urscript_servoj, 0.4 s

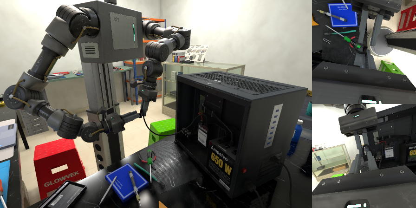R joints -28 34 -7 104 -30 40 11, 317 -209 1010, 57 81 17, 82 -57 0, 21. L joints 79 -19 -104 82 -64 -2 64, 339 -179 1010, -16 -22 -96, -81 58 0, 10. Torso joints 927. Base. Camera 730 -763 1321, -45 82 -36, 88 47 -2
servoj([-0.4923, 0.5858, -0.1308, 1.8226, -0.5322, 0.7043, 0.2001]) # right
rq_move(207) # right
servoj([1.3769, -0.3290, -1.8200, 1.4380, -1.1157, -0.0400, 1.1252]) # left
rq_move(232) # left
set_torso([0.927])
set_base([0.000, 0.000, 0.0000])

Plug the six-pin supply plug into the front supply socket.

servoj([-0.5669, 0.6999, -0.0572, 2.1360, -0.5400, 0.1592, 0.3880]) # right
servoj([1.3774, -0.3290, -1.8197, 1.4393, -1.1161, -0.0410, 1.1264]) # left
rq_move(255) # left
